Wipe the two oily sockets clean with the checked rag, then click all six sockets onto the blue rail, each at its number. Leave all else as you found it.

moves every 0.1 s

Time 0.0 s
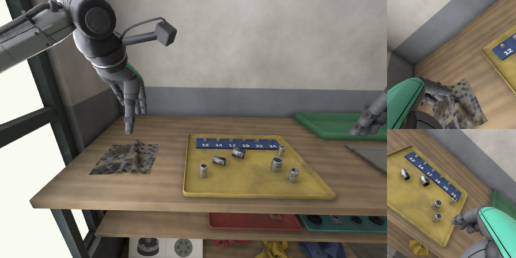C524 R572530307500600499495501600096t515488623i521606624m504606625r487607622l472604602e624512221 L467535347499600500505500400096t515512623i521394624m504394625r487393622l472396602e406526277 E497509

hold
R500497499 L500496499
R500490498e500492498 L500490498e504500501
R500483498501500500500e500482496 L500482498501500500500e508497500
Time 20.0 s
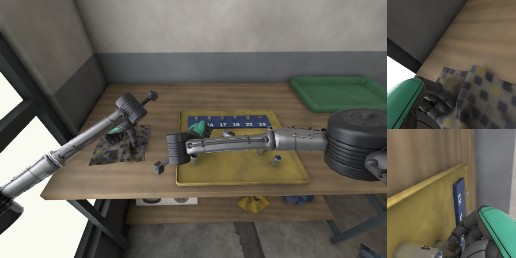C543 R512614350566572521470499595010t515532624i516567625m506545562r490543556l478542551e568553301 L439617359500600500588501452056t515490624i521420625m504418625r488421622l473420609e409574278 E499539

Li500505500m500505500r500505500l500504500
Lt500495500i500505500m500504500r500505500l500504500
Lt500495500i500505500m500504500r500505500l500504500
Lt501495500i500505500m500504500r500505500l500504500
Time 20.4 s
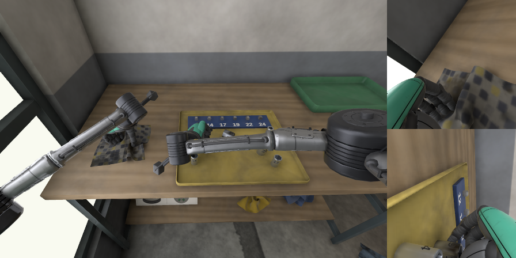C543 R512614350566572521470499595010t515532624i515567625m506545562r490543556l478542551e568553301 L439617359500600500588501452049t514487624i521425625m504423625r488426622l473424609e409574278 E499539

Rt502513496i501487496 Lt501495500i500505500m500504500r500505500l500505500
Rt501506499i501494499 Lt501495500i500505500m500504500r500505500
Rt500499500i501500500 Lt500495500m500504500r500505500l500505500
Ri501501500 Lt500495500i500505500m500504500r500505500l500505500
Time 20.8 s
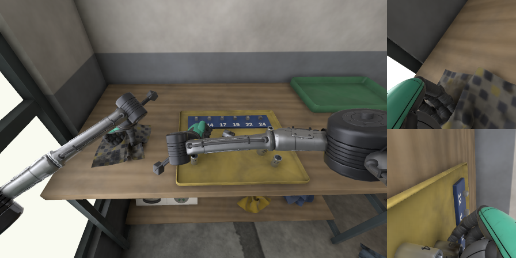C543 R512614350566572521470499595012t515530624i516569625m506545562r490543556l478542551e568553301 L439617359500600501588501452039t515483624i521430625m504428625r488433622l473430609e409574278 E499539

Rt500498500i500502500 Lt500495500i500505500m500504500r500505500l500505500
Rt501498500i500502500 Lt500495500m500504500r500505500l500505500
Rt501496500i500503500 Lt500495500i500505500m500504500r500505500l500505500
Rt500488500i500509500m500499505r500500503l500498503 Lt500494500i500505500m500504500r500505500l500505500
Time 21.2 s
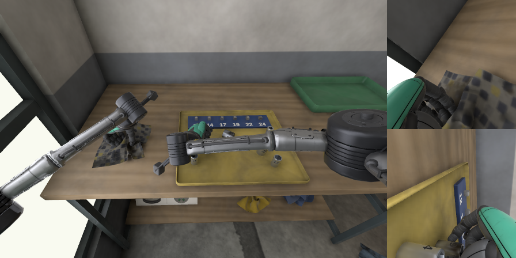C543 R512615350566572521470500595015t515528624i516571625m506545562r490543556l478542551e568553301 L439617359500600500588500452031t514479624i521434625m504433625r488439622l472436609e408574278 E499539

Rt500487500i500509500m500499506r500499504l500499503 Li500505500m500504500r500505500l500505500
Rt500489500i500506500m500500506r500498507l501498506 Lt501494500i500505500m500504500r500505500l500505500
Rm500500506l501499503 Lt501494500i500505500m500504500r500505500l500506500
Rm500500506r500500503 Lt501494500i500505500m500504501r500505500l500506500
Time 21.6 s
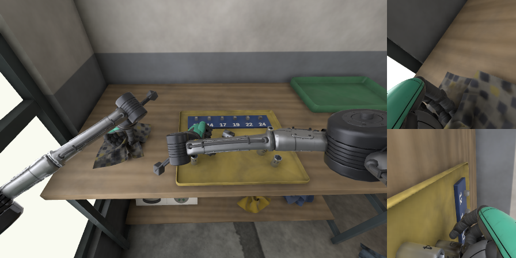C543 R512615350566572521470500595032t515515624i515579625m506544571r490541563l479540556e568553301 L439616359500600500588500452020t515474625i521441625m504438625r488446622l472443609e408574278 E499539

Rr500500502l500500502 Lt500493500i500505500m500504501r500505500l500506500
Rr500500502 Lt500493500i500505500m500505500r500505500l500506500
Lt500493500i500506500m500506500r500505500l500505500
Rr500500502l500500502 Lt500493500i500506500m500505500
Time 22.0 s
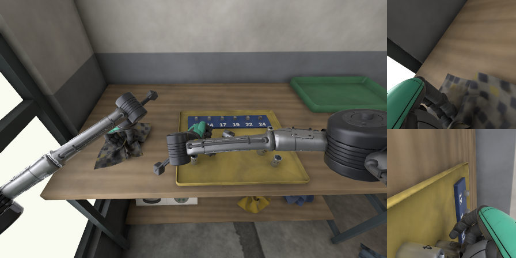C543 R512615350566572521470500595032t515514624i515579625m506544574r490541565l478540558e568553301 L439616359500600500588500452009t515469625i521446626m504443625r488451622l472449610e408574278 E499539

Rr500499501 Lt500492499i500506499m500505500
R500496500 Lt500492499i500506498m500506499
R500489500l501499500e501492502 L499504500t501492500m500506500
R500478501500501501500e504487502 Lt501497499m500505500
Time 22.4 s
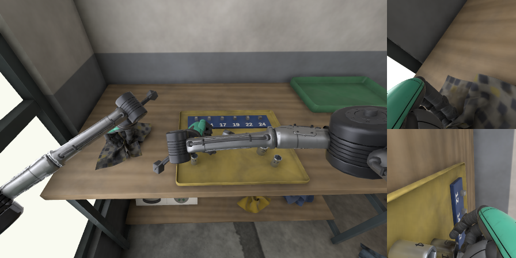C543 R512611350566572521470499595032t515514624i515579625m506544574r490540566l479539559e568551301 L439616359500600500588500452001t514465626i521450625m504449626r488453622l472451609e408574278 E499539

R500470501500501503500e507485502 Lt501491498m500502499
R503470502501503508500 Lt502483494i499508497m500504497
R506477503501507514500 Lt502476492i499511496m500505497
R509486505502510520500
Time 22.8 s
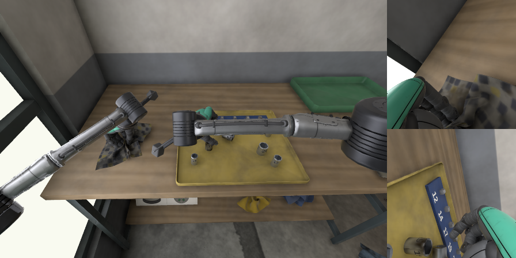C543 R513601351555581518477494597032t515514624i515579625m506544574r490540566l479539559e574547301 L439617359500600500588500452000t514464625i522450626m503450626r488453622l472451609e409574278 E499539

R511494505503511524500 Li498512495
R512498504503512526500
R512498504503512526500
R513499504503512526500e530506483 Lt503477492
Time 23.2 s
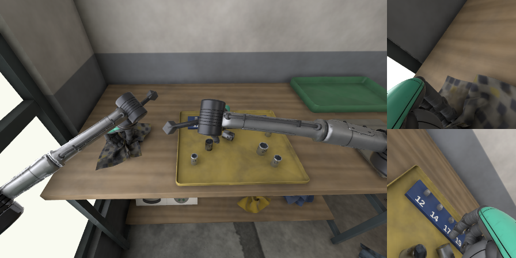C543 R516600352528595515495486599032t515514624i515579625m506544574r490540566l479539559e586551295 L439617359500600500588500452000t514464625i520449626m503450626r488453622l472451609e408574278 E499539

R513499504503512526500
R512499504503512526500 L499501499
R512500504503512526500 L499497499
R513500504503512526500 L499488500
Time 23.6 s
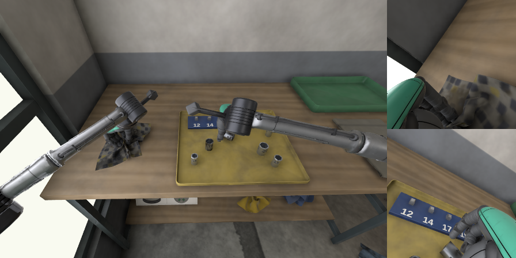C543 R521600354489598517522485596032t515514624i515579625m506544574r490540566l479539559e598554287 L439616358500600500588500452000t514464625i519449626m503450626r488453622l472451609e409574278 E499539

R513500502503511527500 L500475500
R513500502504511527500e523504475 L501467500
R513501502504512526500e520503476 L501463500
R513504503503511524500e516504478 L500469500
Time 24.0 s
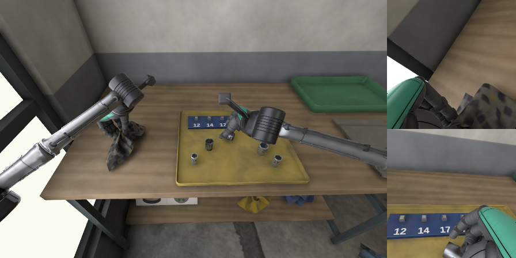C543 R524600355460588525540492591032t515514624i516579625m506544574r490540566l479539559e608556277 L439604358500600500588500452000t514464625i519449626m503450626r488453622l472451609e408571280 E499539

R514509504502509520500 L500478500
R514511504501506514500 L500489500
R512510504501503507500 L500495500
R508507502
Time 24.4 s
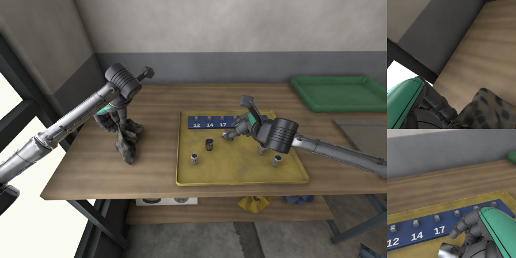C543 R529603357445577531550500587032t515514624i515579625m506544574r490540566l479539559e612558270 L439598358500600500588500452000t514464625i519449626m503450626r488453622l472451609e408569282 E499539

hold
R500500500500500500500
hold
R500500500
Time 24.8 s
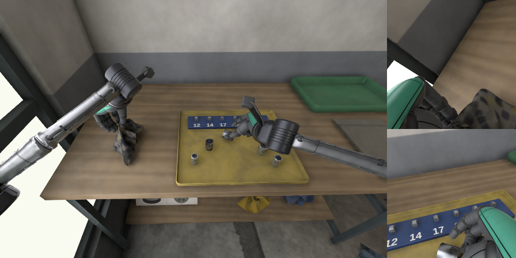C543 R530604357445577532550500587032t515514624i516579625m506544574r490540566l479539559e612558269 L439598358500600500588500452000t514464625i519449626m503450626r488453622l472451609e408569282 E499539

hold
hold
R500500499
hold
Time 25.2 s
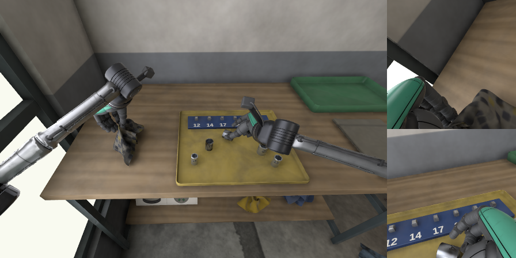C543 R530604357445577532550500587032t515514624i516579625m506544574r490540566l479539559e612558269 L439598358500600500588500452000t514464625i519449626m503450626r488453622l472451609e408569282 E499539

hold
hold
hold
hold
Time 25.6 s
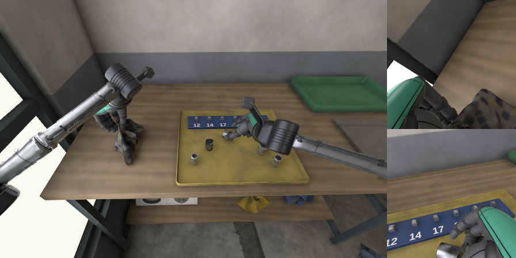C543 R530604357445577532550500587032t515514624i516579625m506544574r490540566l479539559e612558269 L439598358500600500588500452000t514464625i519449626m503450626r488453622l472451609e408569282 E499539

R500504502500501500500t500502500i500498500
R501510504t500505500i500495500
R501518507501501501500
R501522510501501501500t500504500i500496500
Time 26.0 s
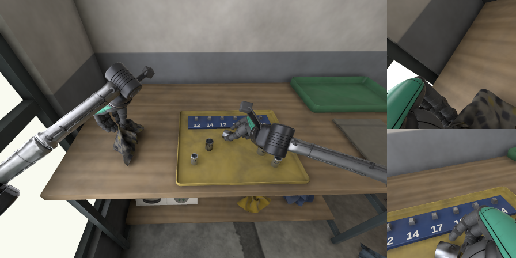C543 R530608359445577532551500586027t515518624i516575625m506544574r490540566l479539559e611560270 L439598358500600500588500452000t514464625i519449626m503450626r488453622l472451609e408569282 E499539

R501521509t500504500i500496500
R501516507i500496500
R501509504t499503500i499496500
Rt499503500i499502500
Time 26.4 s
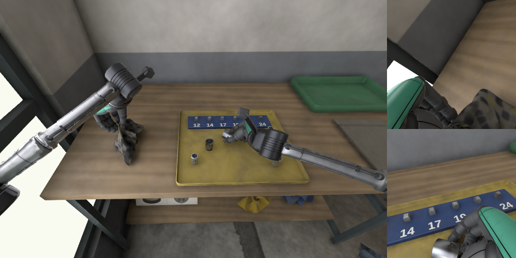C543 R531615362444576533551500586021t515522624i515571625m506544574r490540566l479539559e609563270 L439598358500600500588500452000t514464625i519449626m503450626r488453622l472451609e408569282 E499539

Rt500503500
Rt500503500i500503500
Rt500503500
Rt500503500
R500499500t500504500
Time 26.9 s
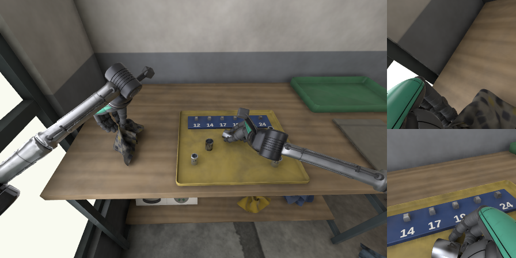C543 R531615362444576533551500586019t515525624i515574625m506544574r490540566l479539559e609563270 L439598358500600500588500452000t514464625i519449626m503450626r488453622l472451609e408569282 E499539

R500497500t500501500i500497500
R500493500500499497500t501506499i501492499m500500498r500501498l500501499
R500489500500497494500t501512497i502485497m500500497r500500497l500500497
R499488501500494488500t501516495i502483496m500500497e499488510
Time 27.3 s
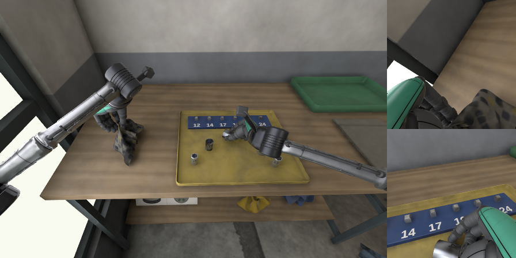C543 R531613362446578532550499586015t515527624i515571625m506544573r490540565l479539559e609562271 L439598358500600500588500452000t514464625i519449626m503450626r488453622l472451609e408569282 E499539

R498488501499491481500i501486497m500500497r500500497l501500497
R496490501499488476500t502515496i501486497m500500497r500500497
R496493501499487474500m500500497l501501498
R497494501500487473500t502515496i502485496m500500497r500500497l500500498
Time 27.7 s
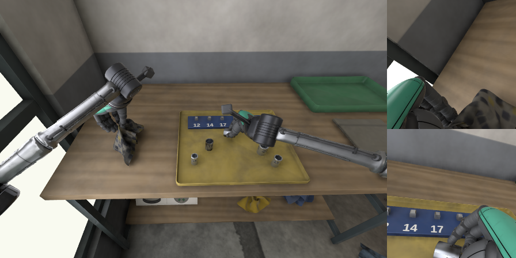C543 R531610362470592525532485594011t515530624i515568625m506544568r490540561l479539555e606557277 L439598358500600500588500452000t514464625i519449626m503450626r488453622l472451609e408569282 E499539

R497494501500487474500t502516496i502484496m500500497l500500498
R496495501499487474500e488489517
R496496500499487473500m500500497r500501498l500501498
R496497500499486473500
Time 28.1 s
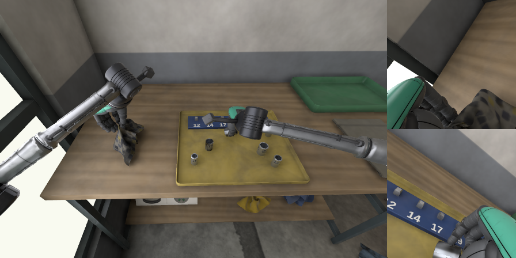C543 R531608362499598522509478597011t515530624i515568625m507544565r491540559l479540553e601554284 L439598358500600500588500452000t514464625i519449626m503450626r488453622l472451609e408569282 E499539

R496500500499486473500
R497501500500487473500m500501499r499501499l500501499
R497502499500487474500e484493514
R497503499499487474500
